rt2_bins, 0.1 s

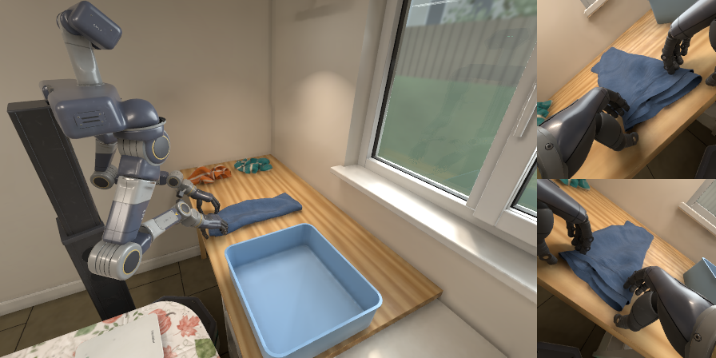R 302 -101 819, 14 13 -98, 98 -16 12, 54, tips 14 12 125, 21 81 125, 4 81 124, -12 82 122, -27 83 109. L 361 41 818, 5 -15 -99, -84 52 -12, 44, tips 15 -17 124, 21 -77 125, 3 -76 125, -13 -77 122, -27 -79 109. Base. Camera -101 -907 1542, 60 66 -46, 74 -67 0

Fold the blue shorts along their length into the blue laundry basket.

0 128 128 128 128 128 128 125 128 130 128 128 126 128 128 126 128 128 126 128 128 126 128 128 128 128 127 127 128 151 128 125 128 128 130 128 128 130 128 128 130 128 128 130 128 128 128 128
